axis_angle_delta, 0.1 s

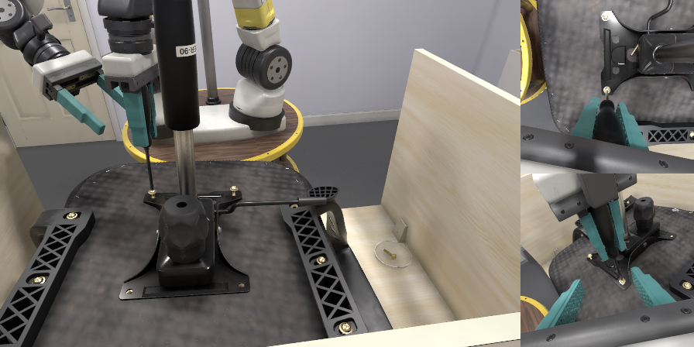R 434 -174 369, 47 68 -57, 82 -57 0, 74. L 496 -114 357, 6 -6 -100, 96 -26 7, 27. Camera 1071 21 645, -82 10 -56, 13 99 -2

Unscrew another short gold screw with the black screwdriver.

left position: 0.0 0.0 0.2; rotation: -0.12 -0.02 -0.99 0.2; gripper: 0.0
